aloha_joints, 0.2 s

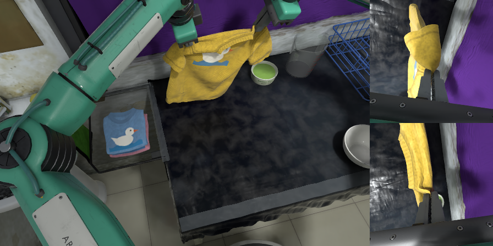R joints 106 29 -86 81 -86 82 -39, 719 -106 1097, 33 21 -92, 94 0 34, 2. L joints 106 27 -86 79 93 -82 -38, 722 91 1097, 33 -20 -92, 94 0 34, 3. Torso joints 541. Base. Camera 205 209 1536, 52 -9 -85, -25 -97 -6
[1.854, 0.471, -1.509, 1.385, 1.631, -1.429, -0.671, 0.03, 1.849, 0.506, -1.501, 1.407, -1.506, 1.433, -0.675, 0.02, 0.541, 0.000, 0.000, 0.000]

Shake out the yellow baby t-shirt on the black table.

[1.835, 0.504, -1.540, 1.468, 1.603, -1.383, -0.625, 0.03, 1.822, 0.537, -1.517, 1.489, -1.547, 1.395, -0.630, 0.01, 0.540, 0.000, 0.000, 0.000]
